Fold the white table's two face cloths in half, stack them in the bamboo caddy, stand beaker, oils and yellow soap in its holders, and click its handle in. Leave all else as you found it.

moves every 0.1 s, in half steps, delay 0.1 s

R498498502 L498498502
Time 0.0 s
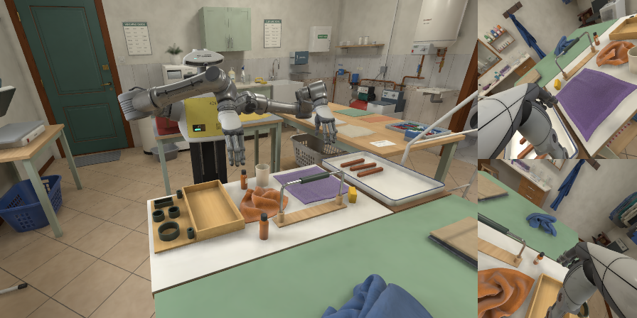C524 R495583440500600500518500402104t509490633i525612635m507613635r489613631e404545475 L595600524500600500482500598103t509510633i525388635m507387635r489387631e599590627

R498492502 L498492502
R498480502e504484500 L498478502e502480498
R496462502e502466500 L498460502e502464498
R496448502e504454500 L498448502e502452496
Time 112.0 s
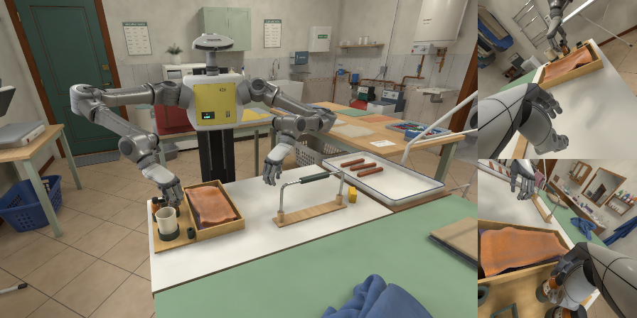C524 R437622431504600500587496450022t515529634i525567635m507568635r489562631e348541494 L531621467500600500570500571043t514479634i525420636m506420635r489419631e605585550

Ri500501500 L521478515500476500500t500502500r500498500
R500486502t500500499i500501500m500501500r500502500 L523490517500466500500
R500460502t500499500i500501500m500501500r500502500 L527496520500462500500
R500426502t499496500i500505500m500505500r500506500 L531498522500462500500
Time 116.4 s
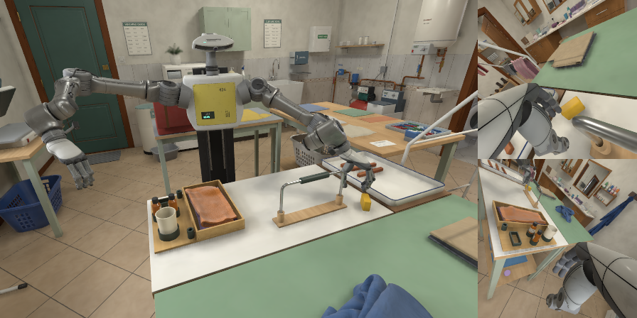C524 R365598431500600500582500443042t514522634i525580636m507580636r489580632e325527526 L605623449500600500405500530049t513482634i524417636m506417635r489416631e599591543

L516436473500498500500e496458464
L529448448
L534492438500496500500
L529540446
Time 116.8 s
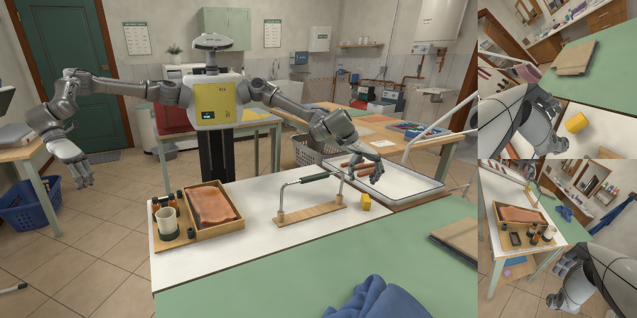C524 R365598431500600500582500443042t514522634i525580636m507580636r489580632e325527526 L609612442500600500404500529049t513482634i524417636m506417635r489416631e598584537

L516560469
L507552490
L502532502
hold
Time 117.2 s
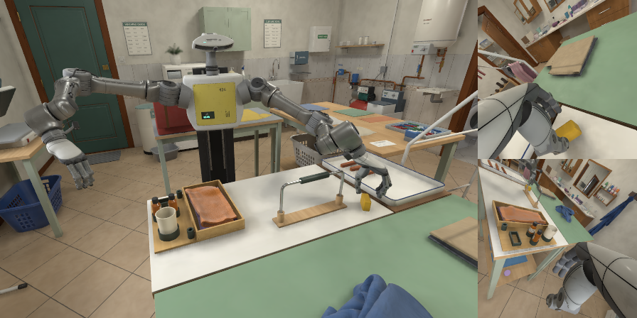C524 R365598431500600500582500443042t514522634i525580636m507580636r489580632e325527526 L612623436500600501404500528049t513482634i524417636m506417635r489416631e593585532

L500500502498500500500
hold
L500502502t501497500i500503500m500502500r500502500
L500514504t501494500i500506500m500505500r500505500
L500526506t501494500i500506500m500505500
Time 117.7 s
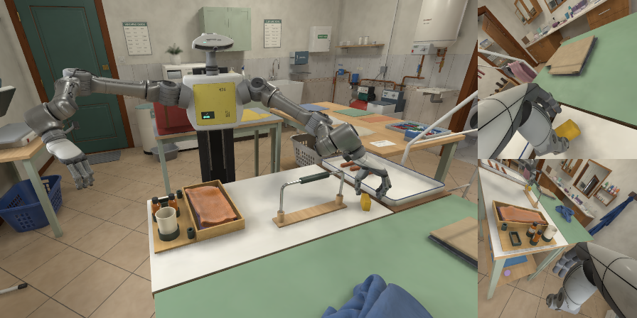C524 R365598431500600500582500443042t514522634i525580636m507580636r489580632e325527526 L612623436500600500404500528048t513482634i524417636m506417635r489416631e593586532

L500532506t501495500i500507500m500505500r500505500
L500528504t501495500i500507500m500505500r500505500
L500516502t501496500i500507500m500505500r500505500
Lt501495500i500507500m500505500r500505500
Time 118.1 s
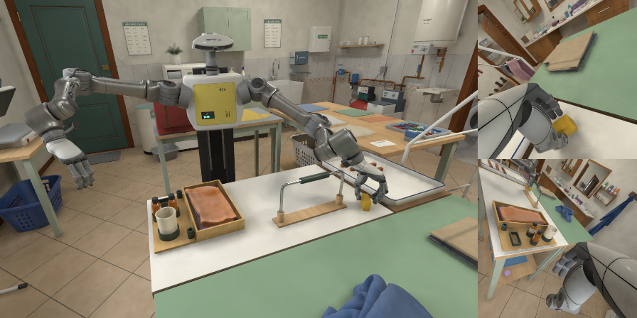C524 R365598431500600500582500443042t514522634i525580636m507580636r489580632e325527526 L612629436500600500404500528034t514475634i524426636m506423635r489423631e592589533

Lt501495500i500507500m500505500r500505500
Lt501495500i500507500m500505500r500505500
Lt500500499i500502499m500505500r500505500
Lm500505500r500505500
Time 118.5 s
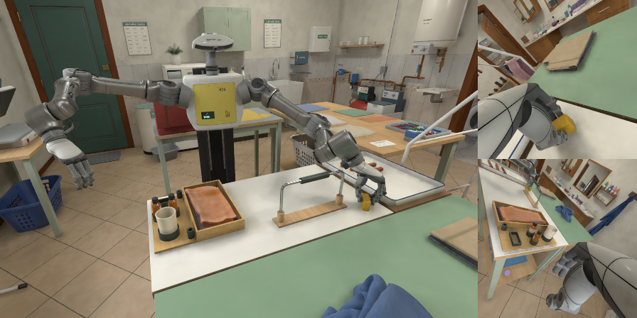C524 R365598431500600500582500443042t514522634i525580636m507580636r489580632e325527526 L612630436500600500404500528022t515470635i525433637m506430636r489429631e592589533

Li500501499m500505500r500505500
Lm500506500r500505500
Lt501486497i499507498m500503498r500506500
Lt503472492i498514495m500505497r500504500
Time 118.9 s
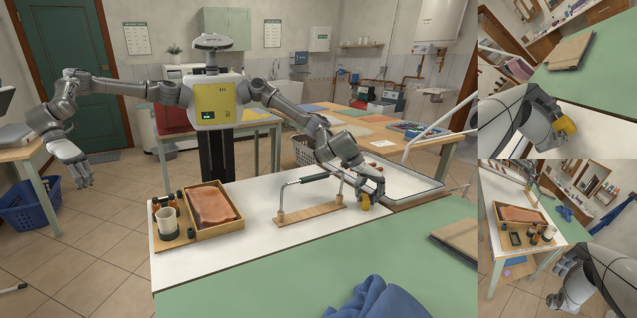C524 R365598431500600500582500443042t514522634i525580636m507580636r489580632e325527526 L612630436500600500404500528022t515473634i525434636m506435636r489435632e592589533

Lt504462485i497519492m500508495r500505498
Lt504464486r500507497
Lt504464485i498521491m499511495
L500492502t504464485r500506498
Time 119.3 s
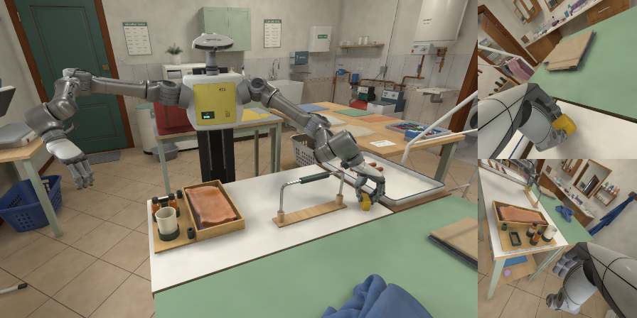C524 R365598431500600500582500443042t514522634i525580636m507580636r489580632e325527526 L612630436500600500404500528018t515469634i523435635m507435635r488436632e592589533

L500470502t504464485
L502442502t504464486m500510496e509470490
L502414502t504464486
L500394504t504464485
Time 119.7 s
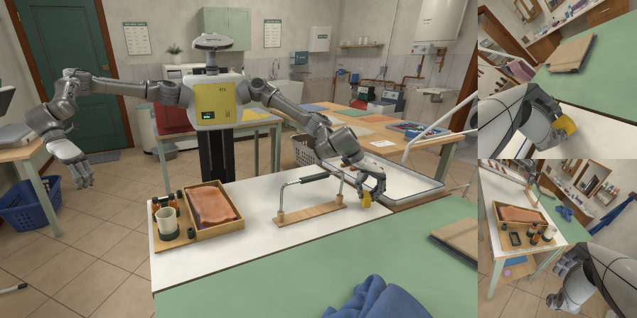C524 R365598431500600500582500443042t514522634i525580636m507580636r489580632e325527526 L612624436500600500404500528018t515470634i525436635m506435635r488436632e593587533

L500384504t504464485
L498382504t504464485
L490384503t504464485e500442472
L476390503t504464485e495444474
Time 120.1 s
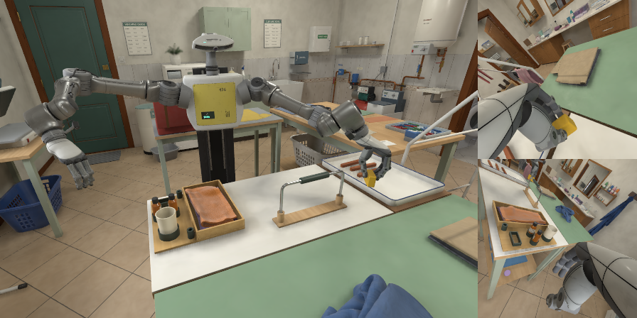C524 R365598431500600500582500443042t514522634i525580636m507580636r489580632e325527526 L612602436500600499404500528018t515470634i525436635m507435635r488436632e595577530

L446412505498506500500t504464485r501507497
L415438507498514500500t504464485
L395468510498516500500t504464485
L387486510498516500500t504464485e481510483
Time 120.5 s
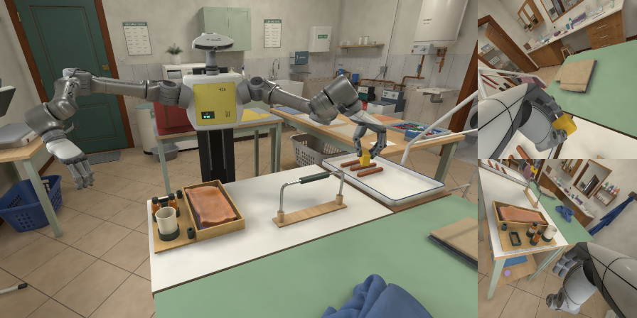C524 R365598431500600500582500443042t514522634i525580636m507580636r489580632e325527526 L601584437500600498405501532018t515470634i526436635m507435635r489436632e594570526

L385498510498516500500t504464485e491492487
L385500510498516500500t504464485e499468488
L385500510498516500500t504464485e495460484
L383500509498516502500t504464485i496520492e487462477
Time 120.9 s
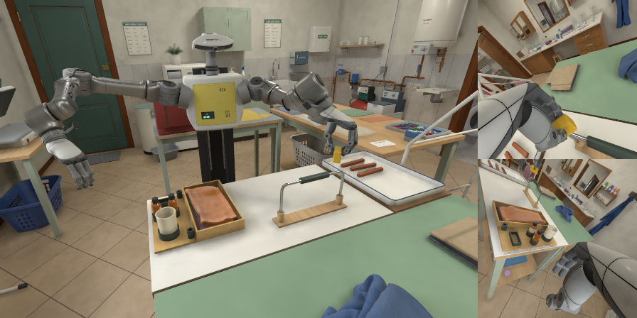C524 R365598431500600500582500443042t514522634i525580636m507580636r489580632e325527526 L578582438501600496410503543018t515470634i526436635m507435635r489436632e593568524

L381500509498518502500t504464485e479468473
L383502509498518502500t504464485e474470468
L383500509498516500500t504464485i498521491r500506498e466470464
L383500509498516500500t504464485e462464462
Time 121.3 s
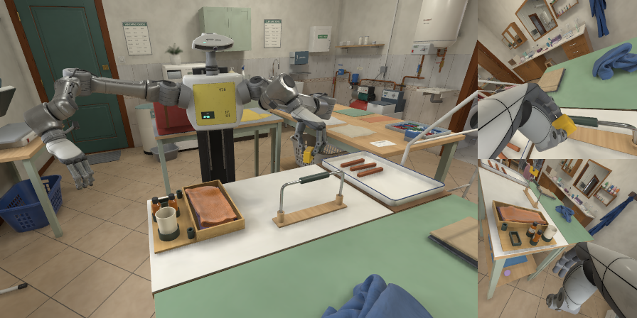C524 R365598431500600500582500443042t514522634i525580636m507580636r489580632e325527526 L554582440502600494416505553018t515469634i523435635m507435635r489436631e589561519

L383498509496516502500t504464485e460450462
Re502504492 L385498510498516502500t504464485e460434464
Re502504494 L385498510498518502500t503464485e452426463
L385498510498518500500t503464485e442422463
